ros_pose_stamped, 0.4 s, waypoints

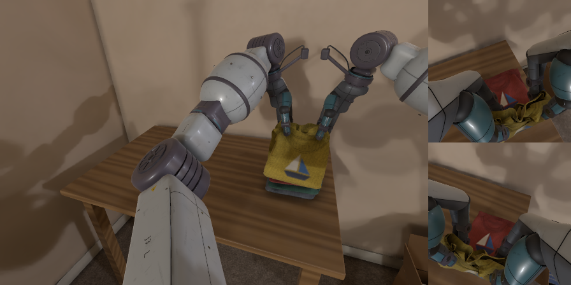R 858 26 235, -42 40 -82, 82 -22 -53, 7, tips 21 30 153, 30 58 153, 7 58 153. L 877 119 237, -56 -14 -81, -82 22 53, 4, tips 21 -33 153, 30 -58 153, 6 -58 153. Base. Camera 220 237 551, 87 15 -48, 15 -99 -5
right_pose: {position: {x: 0.8577, y: 0.0265, z: 0.2353}, orientation: {x: -0.778, y: -0.551, z: 0.059, w: 0.296}}
right_gripper: {position: 0.0074}
right_thumb: {thumb_x: 0.0213, thumb_y: 0.0302, thumb_z: 0.1527}
right_index: {index_x: 0.0296, index_y: 0.0577, index_z: 0.1533}
right_middle: {middle_x: 0.0065, middle_y: 0.0583, middle_z: 0.1534}
left_pose: {position: {x: 0.8765, y: 0.1192, z: 0.2370}, orientation: {x: 0.612, y: -0.730, z: -0.133, w: 0.275}}
left_gripper: {position: 0.0044}
left_thumb: {thumb_x: 0.0214, thumb_y: -0.0333, thumb_z: 0.1530}
left_index: {index_x: 0.0301, index_y: -0.0580, index_z: 0.1532}
left_middle: {middle_x: 0.0063, middle_y: -0.0582, middle_z: 0.1535}
base: {forward: 0.0000, left: 0.0000, turn_left: 0.000}

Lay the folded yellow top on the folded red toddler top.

right_pose: {position: {x: 0.9598, y: 0.0033, z: 0.1451}, orientation: {x: -0.771, y: -0.545, z: 0.079, w: 0.321}}
right_gripper: {position: 0.0000}
right_thumb: {thumb_x: 0.0215, thumb_y: 0.0352, thumb_z: 0.1517}
right_index: {index_x: 0.0299, index_y: 0.0545, index_z: 0.1521}
right_middle: {middle_x: 0.0066, middle_y: 0.0574, middle_z: 0.1530}
left_pose: {position: {x: 0.9769, y: 0.0956, z: 0.1455}, orientation: {x: 0.611, y: -0.719, z: -0.158, w: 0.292}}
left_gripper: {position: 0.0000}
left_thumb: {thumb_x: 0.0229, thumb_y: -0.0509, thumb_z: 0.1484}
left_index: {index_x: 0.0288, index_y: -0.0500, index_z: 0.1499}
left_middle: {middle_x: 0.0065, middle_y: -0.0549, middle_z: 0.1518}
